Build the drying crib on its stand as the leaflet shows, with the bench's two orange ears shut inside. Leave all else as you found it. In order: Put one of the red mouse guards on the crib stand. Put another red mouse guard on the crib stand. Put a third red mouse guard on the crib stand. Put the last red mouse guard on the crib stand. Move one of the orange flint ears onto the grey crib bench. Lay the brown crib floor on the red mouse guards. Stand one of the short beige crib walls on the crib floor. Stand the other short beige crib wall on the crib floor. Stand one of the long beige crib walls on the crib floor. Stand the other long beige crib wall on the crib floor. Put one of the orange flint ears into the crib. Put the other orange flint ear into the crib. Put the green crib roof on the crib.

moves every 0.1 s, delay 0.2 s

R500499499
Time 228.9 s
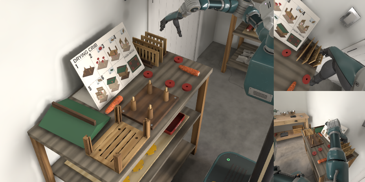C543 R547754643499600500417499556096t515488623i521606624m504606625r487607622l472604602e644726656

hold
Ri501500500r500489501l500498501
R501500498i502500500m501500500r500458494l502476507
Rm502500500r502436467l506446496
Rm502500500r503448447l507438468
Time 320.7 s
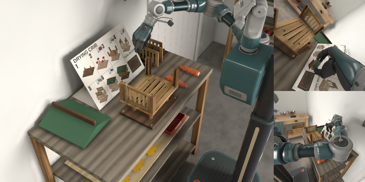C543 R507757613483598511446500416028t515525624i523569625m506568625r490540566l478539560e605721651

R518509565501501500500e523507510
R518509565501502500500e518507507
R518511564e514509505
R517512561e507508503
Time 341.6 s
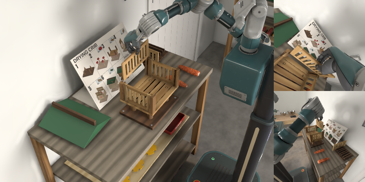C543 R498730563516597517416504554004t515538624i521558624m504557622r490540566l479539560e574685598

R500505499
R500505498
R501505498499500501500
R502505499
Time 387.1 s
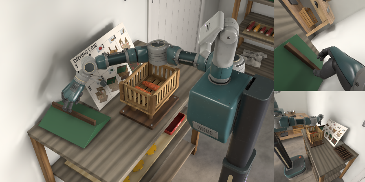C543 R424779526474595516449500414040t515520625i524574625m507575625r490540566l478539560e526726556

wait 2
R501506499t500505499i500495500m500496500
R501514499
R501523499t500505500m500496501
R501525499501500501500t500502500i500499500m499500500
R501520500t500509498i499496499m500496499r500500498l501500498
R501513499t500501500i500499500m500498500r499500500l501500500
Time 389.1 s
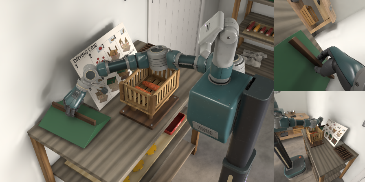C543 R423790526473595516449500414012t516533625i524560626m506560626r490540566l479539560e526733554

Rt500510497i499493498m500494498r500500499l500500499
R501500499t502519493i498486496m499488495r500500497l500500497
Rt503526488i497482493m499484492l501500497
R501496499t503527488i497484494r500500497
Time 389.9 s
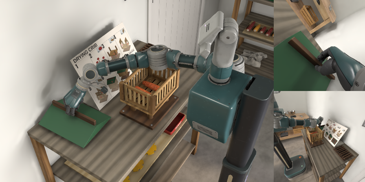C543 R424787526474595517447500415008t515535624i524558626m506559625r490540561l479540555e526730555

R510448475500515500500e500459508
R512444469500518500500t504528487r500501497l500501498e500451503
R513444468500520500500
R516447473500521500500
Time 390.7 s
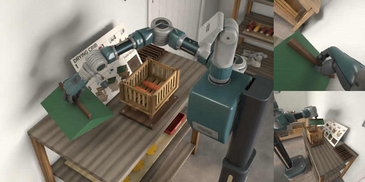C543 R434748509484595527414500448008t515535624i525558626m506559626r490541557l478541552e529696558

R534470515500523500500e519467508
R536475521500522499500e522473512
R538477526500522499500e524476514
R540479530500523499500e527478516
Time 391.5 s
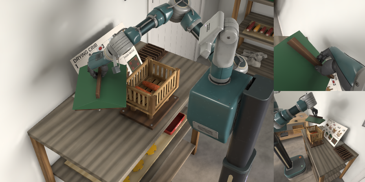C543 R464729528502595531400499508008t515535624i525558626m506559626r490542556l478542551e549674568

R544486540501523499500e535490517
R544489539500523499500e535493517
R543494539500522499500e534497517
R537504534500519499500e528502515
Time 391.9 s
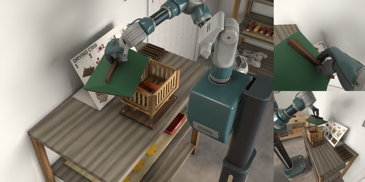C543 R482724544511595529408499538008t516535624i525558626m506558626r490542556l478542551e563670575

R528515525500514499500e519507513
R517520515500509499500e509509509
R508519506t504528488i496484494r500501500e502508506
R503512500
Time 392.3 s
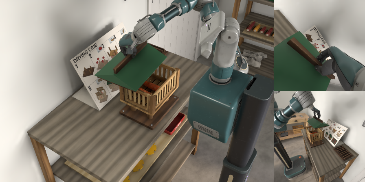C543 R495729556517595525418499557008t516535624i525558626m506559626r490542556l478542551e572672580

hold
hold
R500498499
hold
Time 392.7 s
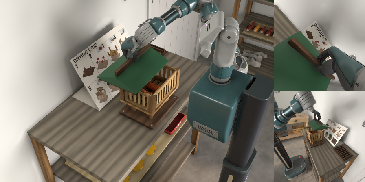C543 R496732556517595525418500557008t516535624i524558626m506558626r490543556l478542551e572673581

hold
hold
Ri496484493l501498502
hold
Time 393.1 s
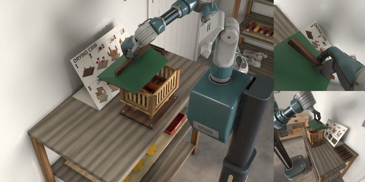C543 R495732556518595525418500557008t516535624i524558626m506558626r490543556l478542551e572673581

hold
Rl502498502
hold
hold
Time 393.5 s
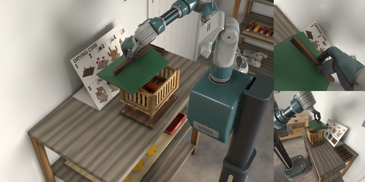C543 R495732556518595525418500557008t516535624i522559626m506557625r490543556l479540553e572673581

hold
hold
hold
R505499497
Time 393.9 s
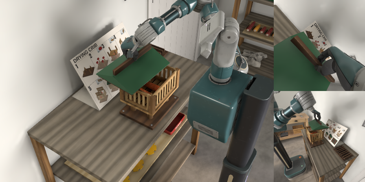C543 R495732556518595525418500557008t516535624i522559626m506557625r490543556l479539554e572673581

R510499497500499500500
R520499496500498500500
R528498495499496500500
R533499493499495500500
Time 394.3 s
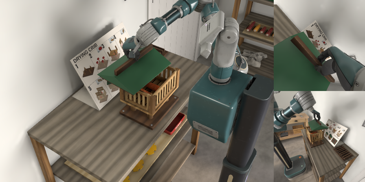C543 R501732555517595526417500556008t516535624i522559626m506557625r490543556l479539554e575673582

R534499493499495500500
R530501494499496500500e526504507
R523503495499497500500e522504505
R513505496
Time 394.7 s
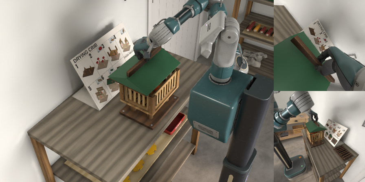C543 R512732553515596525414500550008t516535624i522559626m506557625r490543556l479539554e586675585

R506505497
R501503498
hold
hold
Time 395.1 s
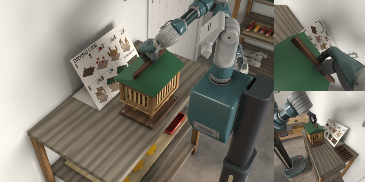C543 R515735553515596525413500549008t516535624i522559626m506557625r490543556l479539554e589676586

hold
R501499498
R501501499501500500500
R501503499
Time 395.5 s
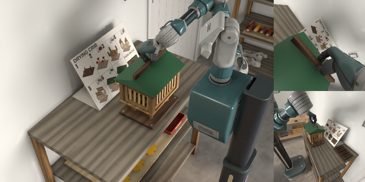C543 R516735553515596525413501549008t516535624i522559626m506557625r490543556l479539554e588676586

R500504499
R500505498
R500505498
R501505498
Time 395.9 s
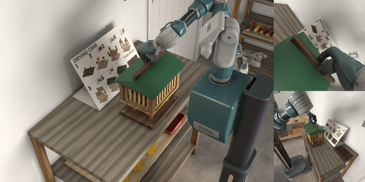C543 R516737553515596526413500549008t516535624i522559626m506557625r490543556l479539554e588677587

R500504498
R500504498
R500505498
R501504498
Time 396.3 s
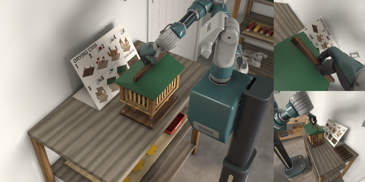C543 R516739553515596525413500549008t516535624i522559626m506557625r490543556l479539554e587678587

hold
R500499499
R500499499
hold
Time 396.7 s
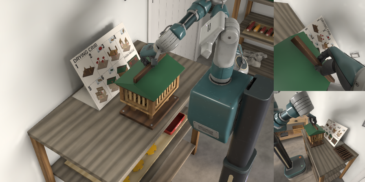C543 R516740553515596526413500549008t516535624i522559626m506557625r490543556l479539554e587678587

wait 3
Rt502519493i499489496m500492496l500499501
Rt500505499i500497499m500498499l500500501
R501498499t500499500i500501500m500501500l500501500
Rt500499500i500501500m500501500l500501500
R500498498t500499500i499502500m500502500
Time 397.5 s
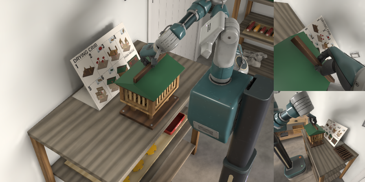C543 R516740553515596525413500549011t516533625i522560626m506558626r490543556l479539554e587678587

R500497498t500498500i499502500m500502500l501500500
R500491498t499494499i500506499m500506499r500499502l501500501
R501483498t499489499i501510499m500511499r500500504l501499502
R501467498t499485500i501515500m500516500r500499504l500500502
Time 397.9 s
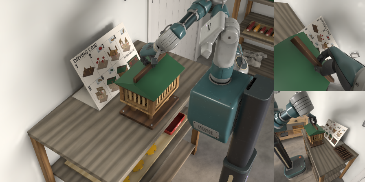C543 R516739553515596526413500549015t516532625i522562626m506561626r490543556l479539554e587678587

R504453496t499483500i501517500m500518500l500500502
R515449488t500483500i501517500m500518500r500497504l500500502e519480491
R527456479t500482500i501517500m500517500r500498504e521480490
R534470475t500482500i501517500m500517500r500499504l501500502e520484491
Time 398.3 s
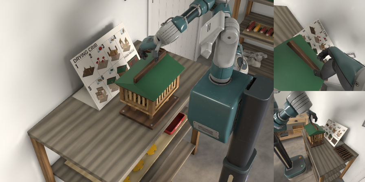C543 R517725552514596525413500549050t515515624i523579626m506579625r490542560l479539556e592672584

R533484477t500482499i500514500m500518500r500500502e517490493
R525494482t500487498i500510499m500514500r500500502
R516497488i500507499l500501501
R507498493
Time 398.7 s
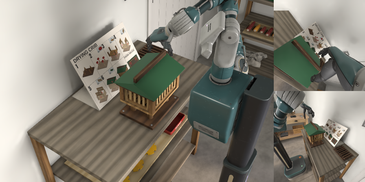C543 R529714544514596526413500549094t515492624i524601626m506601625r490540565l479538558e599667581

Rt500499500
hold
hold
hold
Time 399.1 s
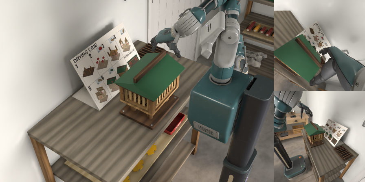C543 R532714541515596525413500549096t515487623i524605624m506606625r490540566l479539559e599666581

hold
R500500498
hold
hold
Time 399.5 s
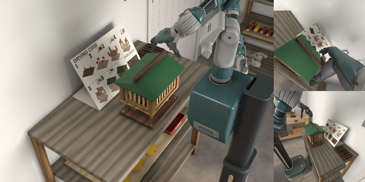C543 R532714541515596525413500549096t515488623i524605624m506607625r490540566l479539559e599666581

hold
hold
hold
hold
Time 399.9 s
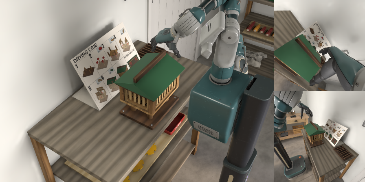C543 R532714541515596525413500549096t515488623i524605624m506607625r490540566l479539559e599666581

done
